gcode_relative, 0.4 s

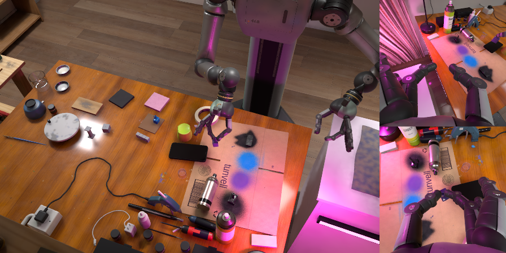R 612 -55 148, 65 2 -76, 2 -100 -1, 4, tips 0 -11 145, 23 77 145, 0 10 146, -23 77 145. L 515 318 220, 79 -37 -50, -43 -90 -1, 24, tips 0 22 145, 23 -103 129, 0 -20 147, -23 -97 134. Camera 1323 185 1217, -54 -27 -80, -38 92 -5

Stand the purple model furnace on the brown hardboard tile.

T1 G91 G1 X7.1 Y-94.2 Z0.4 A-0.3 B-0.4 C-10.3 S0.0
T2 G91 G1 X0.0 Y0.0 Z0.0 A0.0 B0.0 C0.0 S24.5
